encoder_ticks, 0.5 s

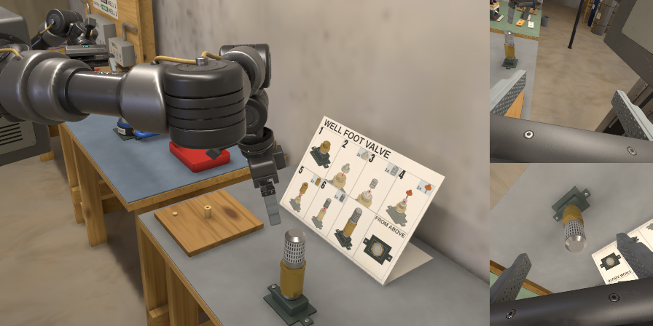R joints 117 74 -119 120 -81 -8 169, 425 -507 1073, 19 -13 -97, 57 82 0, 110. L joints 41 43 -24 125 -68 37 -116, 357 118 1190, -34 -92 -22, -94 34 4, 110. Torso joints 845. Camera -145 -1073 1601, 58 66 -48, 75 -66 2
3374,2891,696,3414,1125,1953,3969,110,2511,2541,1770,3466,1272,2474,727,110,845

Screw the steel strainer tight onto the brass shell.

3388,2893,689,3447,1117,1940,3999,110,2509,2541,1769,3466,1272,2473,724,110,847
